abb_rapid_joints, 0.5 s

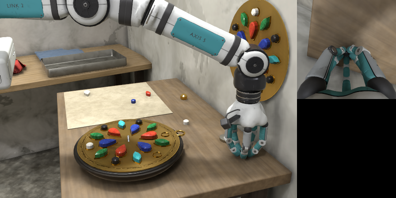R joints 25 81 35 0 64 -86, 729 -313 14, 1 0 -100, 50 87 1, 16, tips 0 -15 148, 14 -4 148, 9 13 148, -10 14 148, -16 -5 148. Torso joints 749. Base. Camera 258 -916 470, 30 88 -38, 94 -33 -3
MoveAbsJ [25.2,81.1,34.8,0.4,63.6,-85.7], vmax, fine, tool0;
g_MoveTo 15.7;
Set_thumb [0.0,-14.8,148.2];
Set_index [14.4,-4.4,148.3];
Set_middle [9.0,12.7,148.5];
Set_ring [-10.2,13.8,147.7];
Set_little [-15.9,-4.7,148.0];
Set_torso [748.5];
Set_base [0.0,0.0,0.0];

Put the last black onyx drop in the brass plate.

MoveAbsJ [25.5,75.8,42.2,0.4,61.8,-84.9], vmax, fine, tool0;
g_MoveTo 0.0;
Set_thumb [0.0,-8.8,143.3];
Set_index [6.2,-2.3,142.4];
Set_middle [3.0,4.7,142.6];
Set_ring [-5.2,6.7,142.8];
Set_little [-7.4,-1.9,143.4];
Set_base [0.0,0.2,0.0];
